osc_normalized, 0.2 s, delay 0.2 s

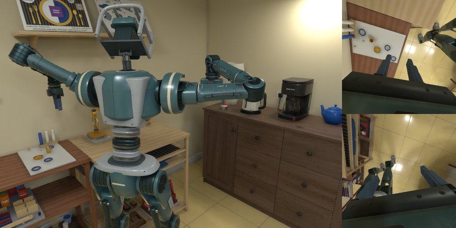R 299 -335 410, 0 0 -100, 0 -100 0, 110. L 152 546 354, 1 0 -100, -46 -89 0, 42. Base. Camera -893 -509 696, 91 30 -28, 31 -95 -2

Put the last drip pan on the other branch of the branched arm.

[0.000, 0.000, 0.000, 0.000, 0.000, 0.000, -1.00, 0.000, 0.000, 0.000, 0.000, 0.000, 0.000, 0.24, -0.167, 0.049, 0.034]
